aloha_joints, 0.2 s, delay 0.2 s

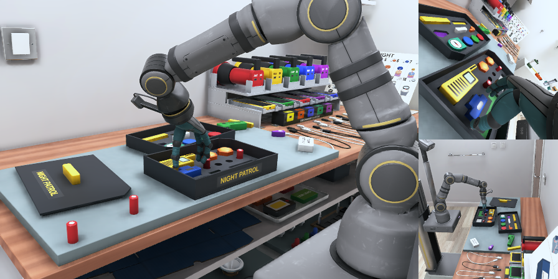R joints -24 20 2 98 -33 78 125, 454 83 74, 2 6 -100, 5 -100 -6, 61, tips 13 2 104, 18 76 105, 3 76 105. Torso joints 480. Base. Camera -148 597 360, 69 -66 -29, -68 -73 4
[-0.412, 0.353, 0.037, 1.711, -0.572, 1.353, 2.187, 0.75, 0.013, 0.002, 0.104, 0.018, 0.076, 0.105, 0.003, 0.076, 0.105, 0.480, 0.000, 0.000, 0.000]

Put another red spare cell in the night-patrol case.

[-0.547, 0.313, 0.148, 1.722, -0.654, 1.322, 2.063, 0.38, 0.013, 0.019, 0.104, 0.018, 0.061, 0.105, 0.003, 0.062, 0.105, 0.480, 0.000, 0.000, 0.000]
